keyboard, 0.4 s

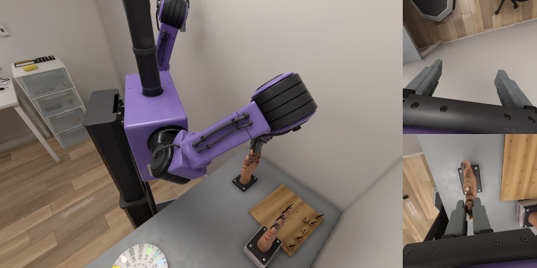R 239 575 564, 0 100 1, 66 0 -75, 16. L -105 219 1081, 0 100 0, -28 0 96, 94. Base. Camera 816, 1 66 75, 100 -1 0

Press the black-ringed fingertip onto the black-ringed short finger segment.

R> a1 f10 s1 x16
